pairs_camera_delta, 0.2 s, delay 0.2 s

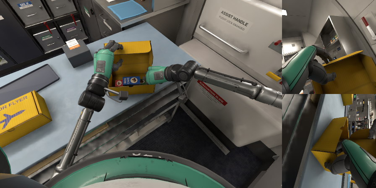R 55 -69 659, -3 -9 100, -99 12 -2, 3, tips 14 37 124, 24 56 125, 4 55 124, -10 43 56, -22 42 51. L -84 -156 533, 32 -46 83, 6 88 46, 35, tips 15 -22 124, 24 -72 125, 7 -72 125, -10 -40 66, -21 -39 59. Base. Head 4 56. Camera 557, 0 -54 -84

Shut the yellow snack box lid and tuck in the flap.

R: position x=+1 y=+6 z=+9 rotation rx=-0.4 ry=+0.3 rz=-0.5 grip=-3 thumb thumb_x=+5 thumb_y=+30 thumb_z=-14 index index_x=-3 index_y=-14 index_z=-6 middle middle_x=+1 middle_y=-12 middle_z=-6 ring ring_x=+0 ring_y=+0 ring_z=+0 little little_x=+1 little_y=-1 little_z=+1 | L: position x=+1 y=+13 z=+36 rotation rx=-11.1 ry=+1.3 rz=-0.4 grip=+12 thumb thumb_x=+0 thumb_y=+7 thumb_z=+0 index index_x=+0 index_y=-7 index_z=+0 middle middle_x=-1 middle_y=-5 middle_z=+0 ring ring_x=+0 ring_y=+0 ring_z=+0 little little_x=+0 little_y=-1 little_z=+0 | base forward=+0 left=+0 turn_left=+0.0
